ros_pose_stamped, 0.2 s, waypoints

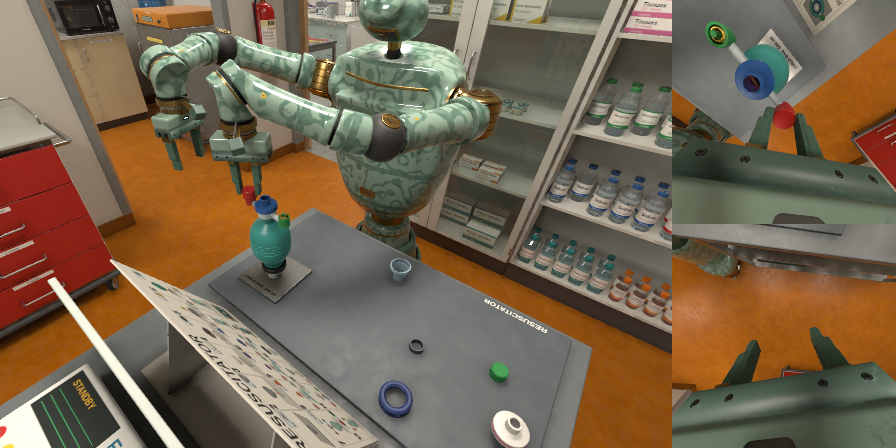R 557 -282 238, 0 0 -100, 95 33 0, 70. L 556 -48 243, 1 0 -100, 59 -81 0, 30. Base. Camera 925 489 625, -62 -49 -61, -63 77 2
right_pose: {position: {x: 0.5573, y: -0.2816, z: 0.2375}, orientation: {x: -0.580, y: -0.814, z: -0.002, w: 0.001}}
right_gripper: {position: 0.0702}
left_pose: {position: {x: 0.5564, y: -0.0482, z: 0.2425}, orientation: {x: -0.951, y: -0.310, z: -0.005, w: 0.001}}
left_gripper: {position: 0.0297}
base: {forward: 0.0000, left: 0.0000, turn_left: 0.000}

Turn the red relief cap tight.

right_pose: {position: {x: 0.5578, y: -0.2810, z: 0.2384}, orientation: {x: -0.581, y: -0.814, z: -0.004, w: 0.002}}
left_pose: {position: {x: 0.5564, y: -0.0482, z: 0.2425}, orientation: {x: -0.994, y: 0.108, z: -0.004, w: 0.005}}
left_gripper: {position: 0.0285}
base: {forward: -0.0003, left: 0.0005, turn_left: -0.001}
